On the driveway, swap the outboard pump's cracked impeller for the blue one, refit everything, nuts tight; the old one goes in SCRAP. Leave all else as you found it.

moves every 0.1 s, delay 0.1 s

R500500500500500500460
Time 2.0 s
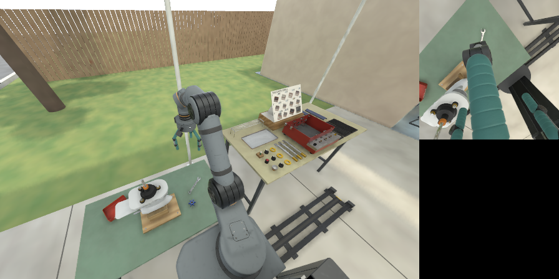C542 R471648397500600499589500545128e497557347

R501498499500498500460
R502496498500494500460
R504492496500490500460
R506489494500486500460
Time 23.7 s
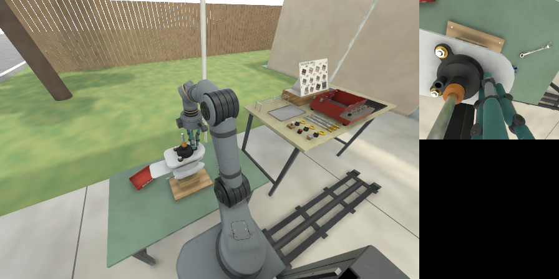C542 R482635386500600500506500600020e510549334

R488500486
R481500490
R478500497
R486500503
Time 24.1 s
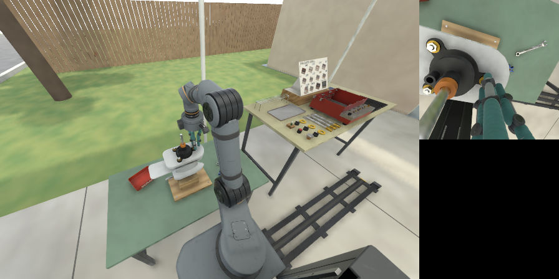C542 R478635384500600500507500600020e507549334

R505501511
R513501504
R517500495
R513500489
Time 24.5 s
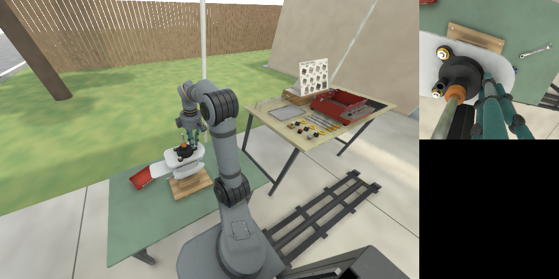C542 R482635385499600500506500600020e511549334

R500499487
R488500492
R486500500
R494499513
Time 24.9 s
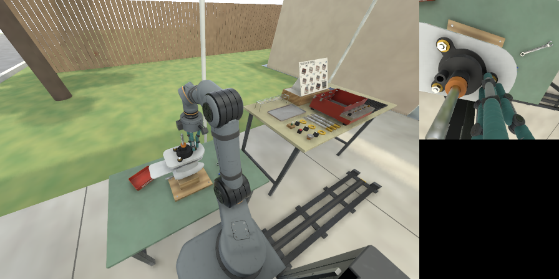C542 R479635383501600500507500600021e507549334

R500498518
R507498515
R513500500
R510499492
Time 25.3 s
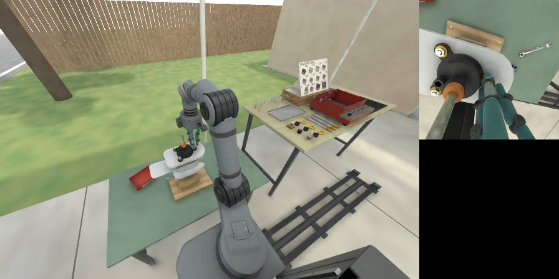C542 R483635385500600499506501600020e510549335

R497499486
R487498489
R485498496
R492498511
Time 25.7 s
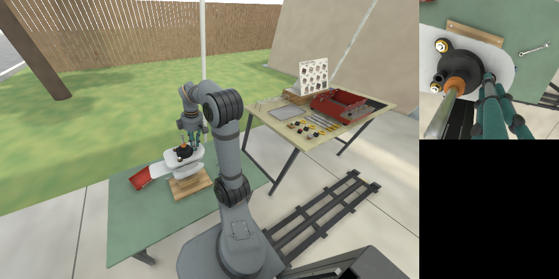C542 R480634383501600500507500600021e508549334

R497498517
R499498512
R505501497
R507501495501500500500
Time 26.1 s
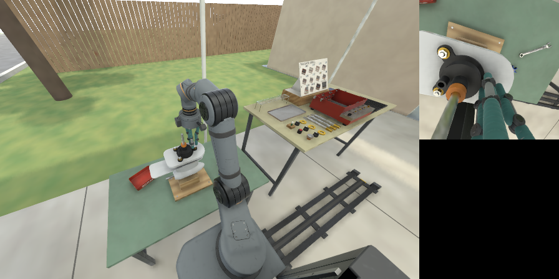C542 R480634385500600500506500600020e509549335

hold
hold
R499500500
hold
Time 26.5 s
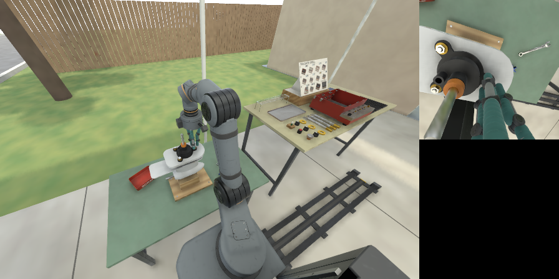C542 R481634385500600500506500600020e509549334

hold
R500499500
hold
hold
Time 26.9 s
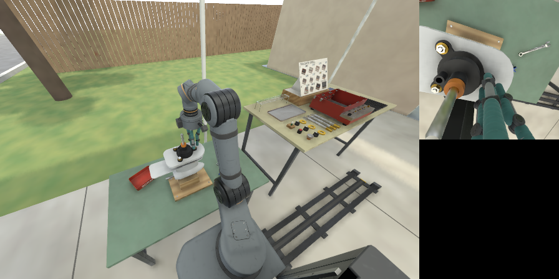C542 R480634385500600500506500600020e509549334

hold
R500500500500503500507
R500500500500506500500
R500500500500507500500
R500500500500506500500
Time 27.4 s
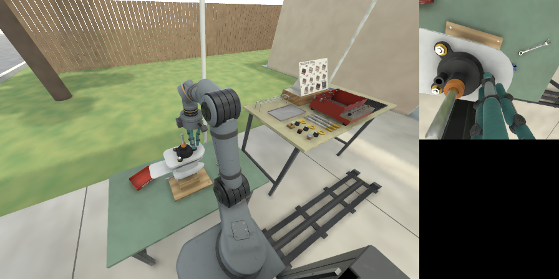C542 R480634385500600500513500599027e509549334

R500500500500504500500
R500501500
R500504500
R500506500
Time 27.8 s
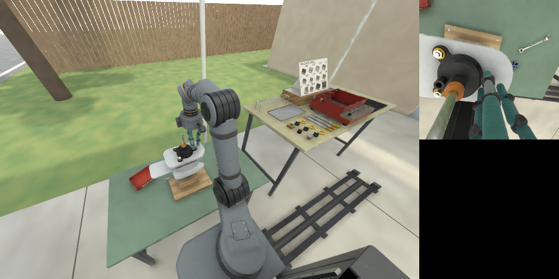C542 R480634385500600500517500599027e508549334

R500507500
R500507499
hold
R500501500
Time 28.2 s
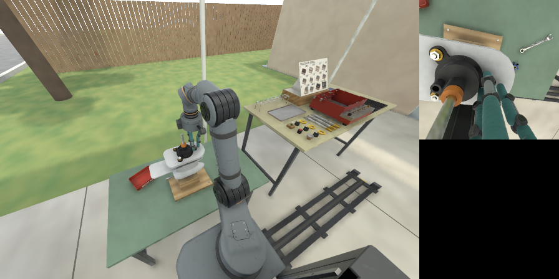C542 R480637384500600500517500599027e508549334

hold
hold
hold
R500501500
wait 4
R500501500
R499502500
hold
hold
R500502501500500500483
hold
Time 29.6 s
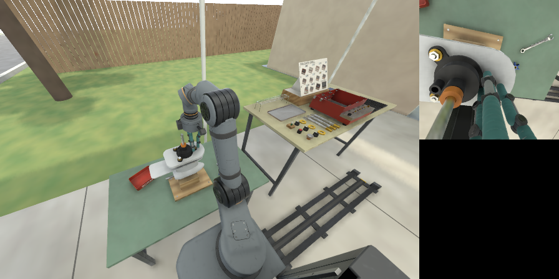C542 R480637385500600500517500599027e508549335

hold
hold
hold
hold
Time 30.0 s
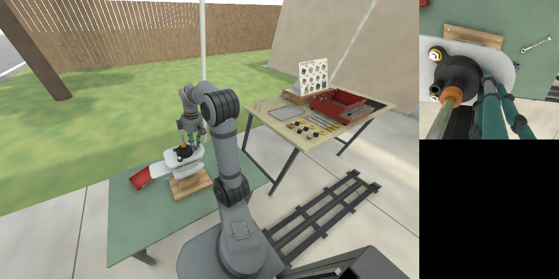C542 R480637384500600499517501599023e508549335

hold
hold
hold
hold
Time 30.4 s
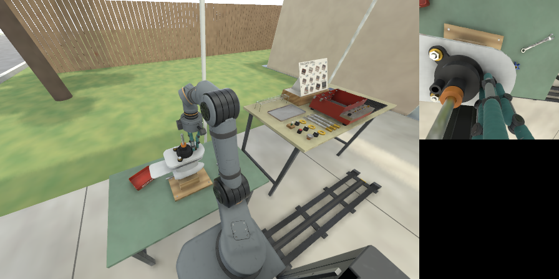C542 R480638384500600499517501599018e508549335

hold
R500501501
hold
hold
R500499501501497500500
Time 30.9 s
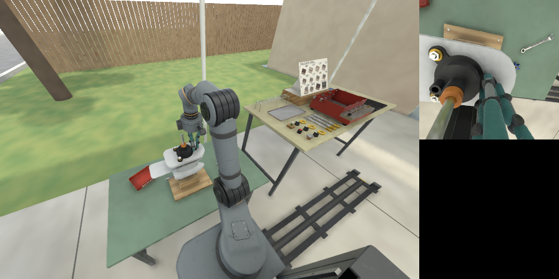C542 R480638384500600500517500599018e508549335

R500498501500494500500
R500496500500493500500
R500496500500492500500
R500497500500485500500
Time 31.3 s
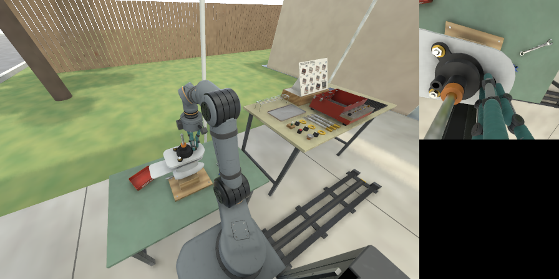C542 R480637384500600500506500600018e509549334

R500498500500480500500
R500498500501486500500
hold
hold
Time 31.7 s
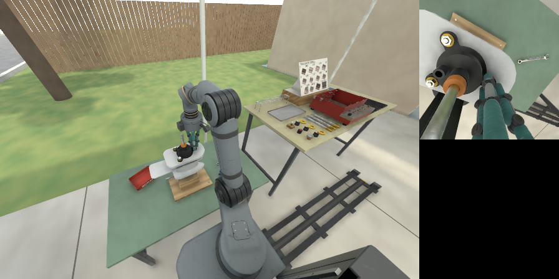C542 R480637384500600500487500599018e509549334

R500498500500498500500
R500498500500496500500
R500498500500496500500
R500498500500496500500
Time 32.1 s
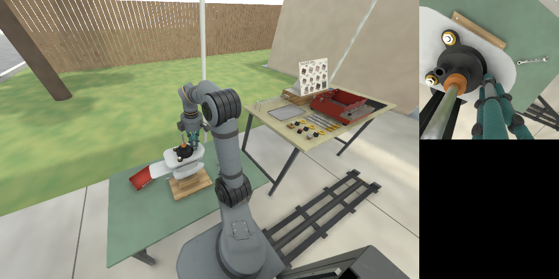C542 R481637384500600500482500598018e509549335

hold
hold
R499498500501498500500
R499498500501496500500
